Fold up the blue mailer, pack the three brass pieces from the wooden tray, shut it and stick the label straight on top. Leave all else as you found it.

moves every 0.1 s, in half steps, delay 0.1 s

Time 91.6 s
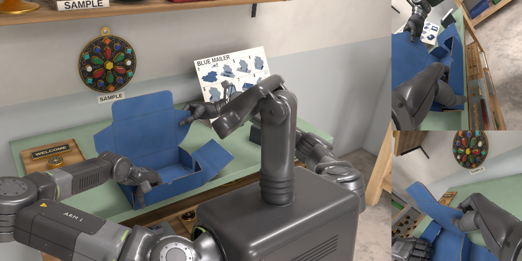C530 R494652523433537436431499572000t516540624i521553626m503550625r488548621l472549609e604655490 L474686461502600509439509422072t516496625i521409626m504411626r487411623l471411609e421618373

Lt499508499i500495499r501493499l501492497
Lt500499500i500501500r500497499l501492496
R502498498500498500500 L500498498500498500500l501493497
L500494498498486498500l501495498
R502500498 L501490496498476498500l500496498
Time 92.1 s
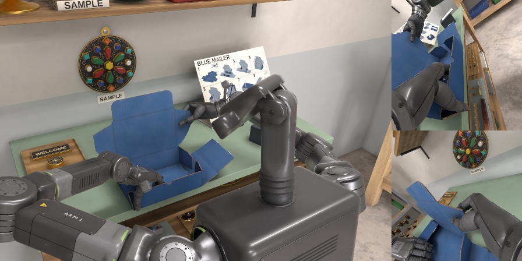C530 R494652523433536435430499572000t516540624i521553626m506551625r488548621l472549609e604655490 L474686461502600509439508421083t515502624i521405625m504405625r487404621l473402606e421618373

R502500498 L502488498499470496500l499500500
L501488496501470496500l499502501
L499488496503478496500
L499486494506486497500e498494488
L499488494508490497500e496500484
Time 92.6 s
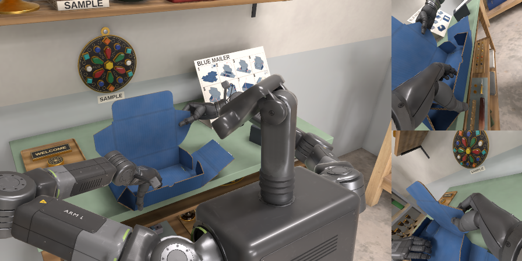C530 R494653523433536435430499572000t516540624i521553626m506551625r488548621l472549609e604655490 L474683461503599511459511409082t515502624i521405625m504405625r487404621l473405607e421613371

L499486492510492497500e496504482
L497488492509494495500e495504480
L495488495509496495500e496508482
L497488494510498497500
L497490494510498497500
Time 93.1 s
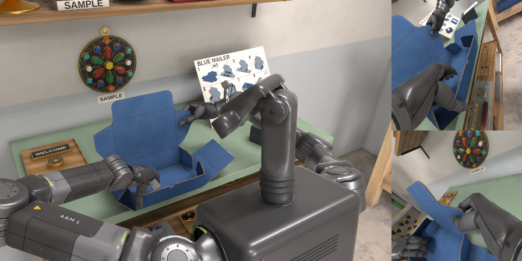C530 R494653523433536435430499571000t516540624i521553626m506551625r488548621l472549609e604655490 L473680460506598519464520409082t515502624i521405625m504405625r487404621l473405607e420615366

L495488495510500497500
L495490495510500497500
Rm499488493 L495492493510502497500
L495492495510504497500
L493494495509506495500
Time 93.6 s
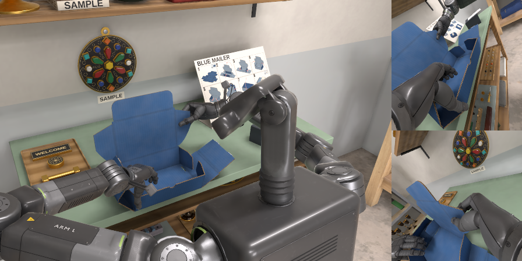C530 R494653523433536435430499571000t516540624i521553626m504550625r488548621l472549609e604655490 L472678459509596527464528411082t515502624i521405625m504405625r487404621l473405607e419618360

Rm500489494 L493494495509504495500
L493496495508504497500
Ri497474486m502491495 L495496495504506499500
L495496495504508499500
L496494497504508498500e501492496
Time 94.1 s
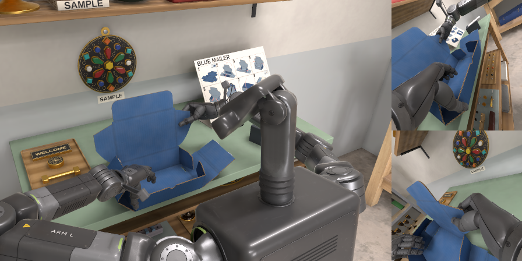C530 R494653523433536435430499571000t516540624i521553626m503550625r488548621l472549609e604655490 L470677458512594532460534415082t515502624i521405625m504405625r487404621l473405607e418617357

L493496495502508498500e499500492
Rt504540476m501489495 L494498497500508500500
L494498497500510500500
L496498497500510500500
Rm503491495r501498499 Le498508496
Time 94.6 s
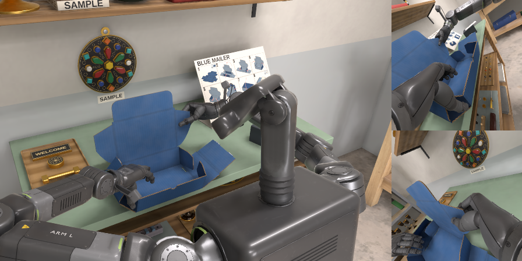C530 R494653523433536435430499571000t516540624i521553626m502550626r488548621l472549609e603655490 L468677458516594532454535418082t515502624i521405625m504405625r487404621l473405607e418618355

Re500496502 L500498498
hold
hold
hold
Rm502490494r500498499
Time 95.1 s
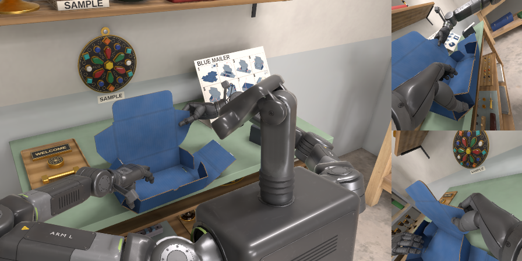C530 R494652523433536435430499571000t516540624i521553626m503550626r488548621l472549609e604655490 L468677458516594531454535419082t515502624i521405625m504405625r487404621l473405607e418618355

L502498498
L503498494
hold
hold
hold
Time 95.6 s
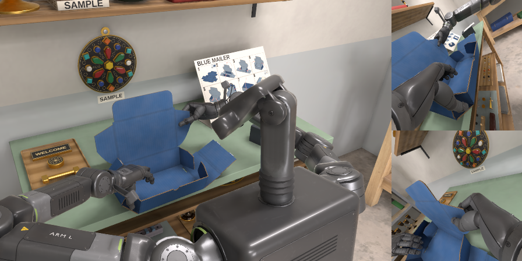C530 R494653523433536435430499571000t516540624i521553626m502550625r488548621l472549609e604655490 L468677457516594531454535419082t515502624i521405625m504405625r487404621l473405607e418618355

L505470491t500497500i500502500m500502500r500503500l499502501
L513442488498502502500t500494500i500505500m500505500r500506500l500504502
R502496498502500500500 L529424502491506507500i500505500m500505500l500503501e510454517
Rt503539476i497473485m503489494 L542434525480512515500t500494500m500502500e518436564
L543460553474524519500t501483500i500509500m500505500
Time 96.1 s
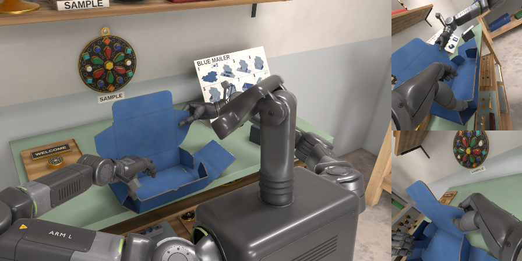C530 R494652523433537436430498572000t516540624i521553626m502550625r488548621l472549609e604654490 L472665458513596525449528419071t515496624i521410625m504409625r487409621l473409608e420610358

L537492570475536521500t500500501i500501500m500501500
L528516577478546519500t500505500
L520530574482550518500
L507556554490540515500e531538597
R501496496 L496576533496530515500e523538566
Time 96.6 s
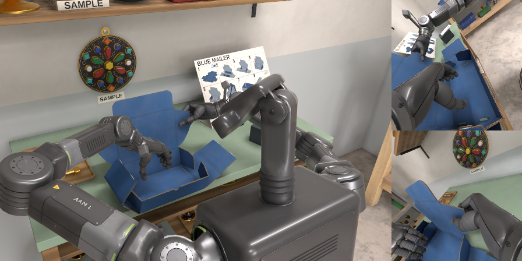C530 R494653523433537435430499572000t516540624i521553626m502550625r488548621l472549609e604654490 L478670475501600504421504439070t515496625i521411625m504411625r487410621l473408608e428613389

L489582511502516512500
L490570503503508510500
L494558499
L496542499
L498528498
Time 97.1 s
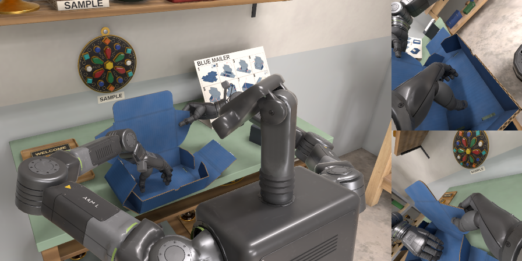C530 R494653523433537436430498572000t516540624i521553626m502550625r488548621l472549609e604654490 L476687477495600505416498446070t515496625i521411625m504411625r487410621l473408608e428621394

Rt502539476m503488493r500499500 L500516498
L499510496
hold
Rm498489494r500498499
L500508498i500499500
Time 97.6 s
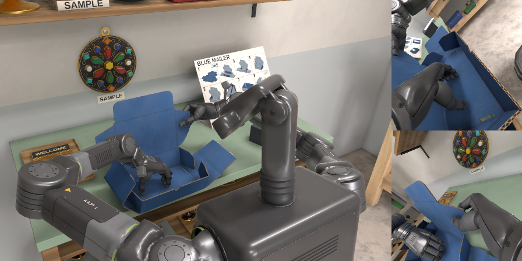C530 R495653523433537435430499572000t516540624i521552626m509550625r487548621l472549609e604654490 L476688477496600506416500446070t515496625i521412625m504411625r487410621l473408608e428623393

hold
L499510496i500498501
L499516496
L499522496
L499524496i500497500
L499526496
Rt503540476m497488493r501497499 Lt500499500i500496500
